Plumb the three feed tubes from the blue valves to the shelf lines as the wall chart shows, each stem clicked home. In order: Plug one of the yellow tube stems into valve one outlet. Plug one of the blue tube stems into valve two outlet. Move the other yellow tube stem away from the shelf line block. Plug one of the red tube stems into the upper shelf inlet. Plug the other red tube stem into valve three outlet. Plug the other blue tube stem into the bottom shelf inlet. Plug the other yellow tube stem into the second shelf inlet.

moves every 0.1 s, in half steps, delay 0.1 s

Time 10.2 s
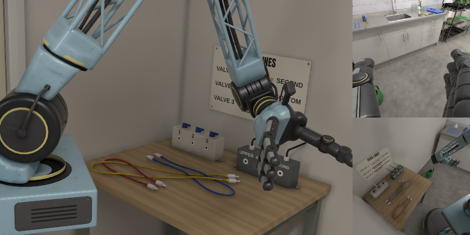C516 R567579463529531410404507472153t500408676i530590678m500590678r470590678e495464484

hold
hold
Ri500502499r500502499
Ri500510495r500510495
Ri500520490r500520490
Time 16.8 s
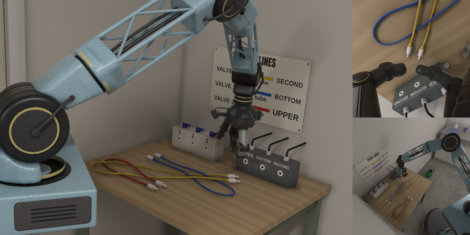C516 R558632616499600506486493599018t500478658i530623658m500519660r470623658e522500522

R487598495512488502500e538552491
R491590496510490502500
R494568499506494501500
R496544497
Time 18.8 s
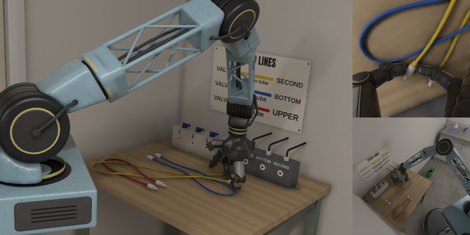C516 R556656612499600505477495597018t500479658i530623658m500519660r470623658e527512526

R498502500t500503500m500497500
Rt500505500m500495500
Rm500500501
Rt500502499i500500499m500494497r500500499
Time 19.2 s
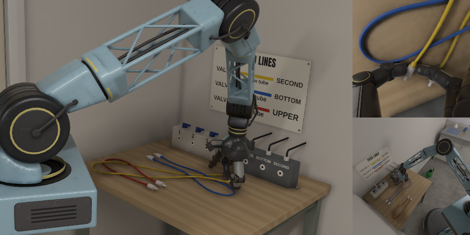C516 R556656612499600505477495597013t500481658i530623658m500518660r470623658e527512526

Rt500508495i500497502m500483490r500497502
Rt500514490i500494505m500474482r500494505
R500496498t500515491i500494505m500476484r500494505
R500490498t500516491i500495504m500476485r500495504
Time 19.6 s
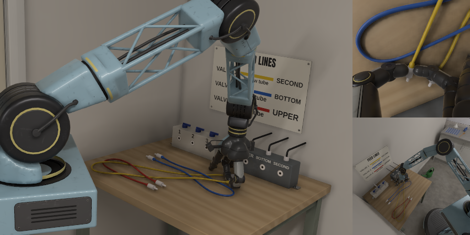C516 R556656612499600505477495597007t500483656i530615665m500514658r470615665e527512526

R500478500i500496503r500496503
R498464500t500516491i500496503m500475485r500496503
R500458500
R500462500
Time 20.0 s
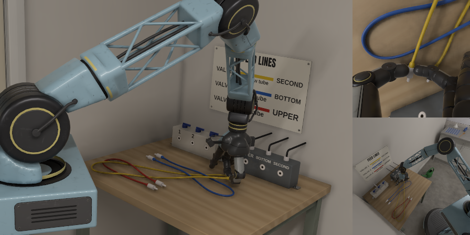C516 R556651612499600505477495597007t500484656i530610669m500514659r470610669e526510525

R500478500
Ri500498501m500474483r500498501
hold
hold
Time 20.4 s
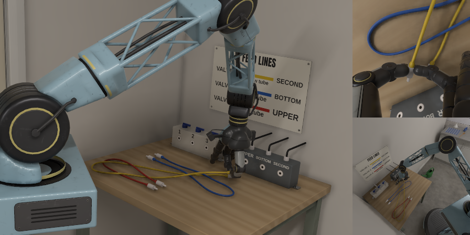C516 R556647612499600505477495597007t500484657i530608670m500514659r470608670e525507523

Ri500497502r500497502
R500498500
R495492505502496502500
R490482512504486503500
R475470528508474503500i500501499r500501499
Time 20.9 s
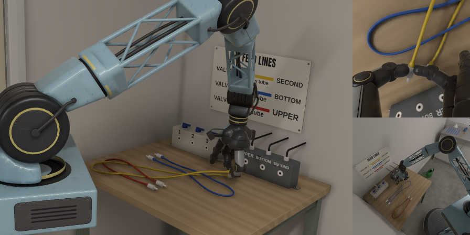C516 R555646613498600506475494597007t500484657i530605672m500514659r470605672e525507523

R457460547513462506500
R439460568518456511500i500500499r500500499
R428466582523456517500i500497501r500497501e531540485
R420478591527462521500i500495502r500495502e538558491
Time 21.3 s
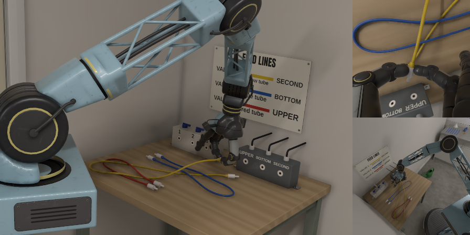C516 R545639623490599514452483586007t500484657i530604672m500514659r470604672e527507520

R417488595528468524500i500493503r500493503e541574499
R415498596528476525500i500493503r500493503e539586507
R415506596529482528500e536596515
R415512596529486532500e533606520
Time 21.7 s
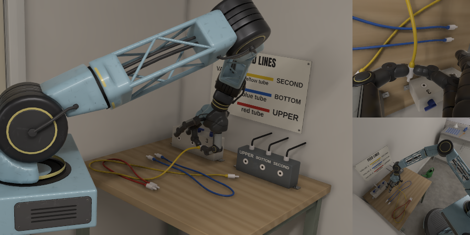C516 R528637643471592527439461569007t500484657i530596675m500514659r470596675e534520521

R415516596529490532500e528614525
R420520591527492529500e521616528
R426524582524494527500e513614527
R441520564520496522500
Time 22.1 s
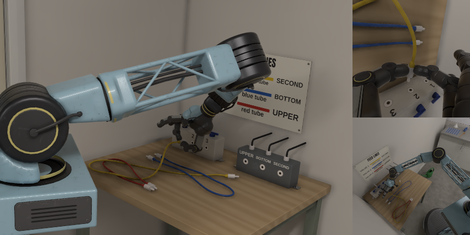C516 R511639662452578539444438555007t500484657i530595676m500514659r470595676e539541526

R459516545515498517500
R477510524508500512500
R490506510
hold
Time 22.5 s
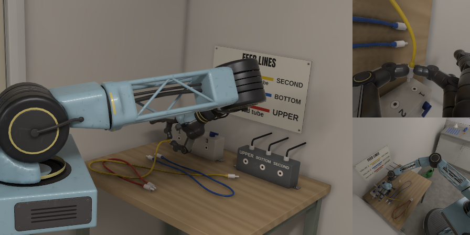C516 R504642671443569544450428549007t500484657i530595676m500514659r470595676e539556531

hold
hold
hold
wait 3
R498502510502500498500
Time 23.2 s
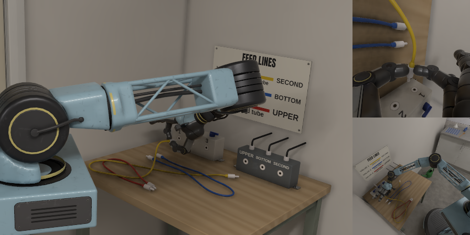C516 R504642671443569545451428549007t500484657i530595676m500514659r470595676e540557531

R496506522505500495500
R493512539507500493500
R493514550510500492500
R497516550510500492500
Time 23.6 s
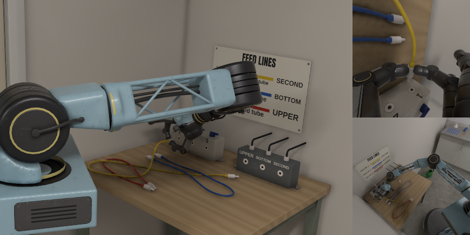C516 R503644676445569547448428546007t500484657i530595676m500514659r470595676e538558534

R500512545507502493500
R504508531505502495500
R505504517
R505502507
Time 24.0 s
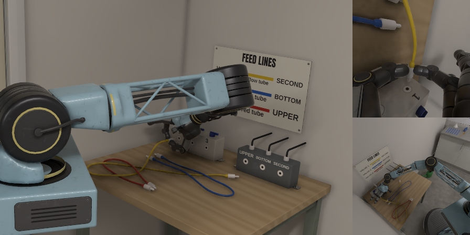C516 R503646685448569550445428543007t500484657i530595676m500514659r470595676e535561540

hold
hold
hold
hold
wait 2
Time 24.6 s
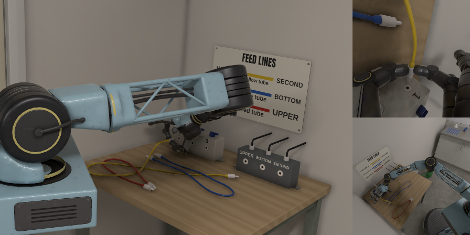C516 R503646685449569550445428543007t500484657i530595676m500514659r470595676e534562541

R500498498
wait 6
R506500503
R509498506498502502500
R514498511497502504500
R516498515497502504500
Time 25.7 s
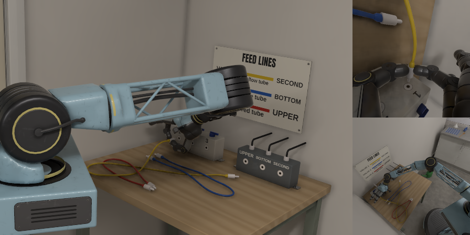C516 R505646685449569550445428543007t500484657i530595676m500514659r470595676e534562541

R516500515498502502500
R512500512
R510500510
R509500508
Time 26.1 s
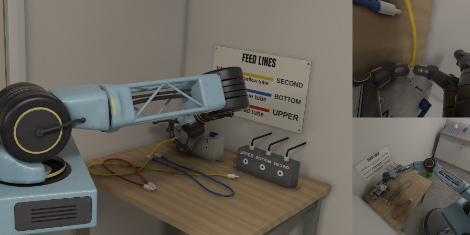C516 R507646688448570550447428545007t500484657i530595676m500514659r470595676e532564544

hold
hold
R508500503
hold
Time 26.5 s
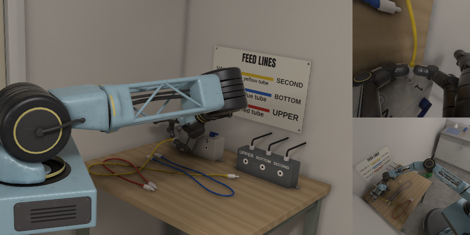C516 R508646689448570550447428545007t500484656i530595676m500514659r470595676e532564545

hold
R506498503
R502498498
R497500493
